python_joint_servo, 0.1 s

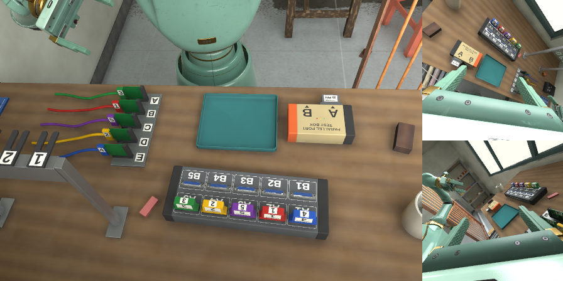R joints 3 57 39 144 -81 62 -15, 397 -228 254, 48 86 -16, 77 -50 -40, 110. L joints 112 61 -45 126 -124 124 35, 456 221 324, 53 -28 -80, 7 -93 37, 110. Torso joints 185. Camera 1034 49 724, -55 -7 -83, 4 99 -11
right.servo_j([0.060, 0.994, 0.685, 2.511, -1.406, 1.090, -0.260])
right.gripper.move(0.110)
left.servo_j([1.963, 1.056, -0.789, 2.194, -2.158, 2.161, 0.611])
left.gripper.move(0.110)
torso.move(0.185)

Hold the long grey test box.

right.servo_j([0.061, 0.994, 0.685, 2.511, -1.405, 1.089, -0.260])
right.gripper.move(0.070)
left.servo_j([1.963, 1.056, -0.789, 2.197, -2.159, 2.161, 0.613])
left.gripper.move(0.070)
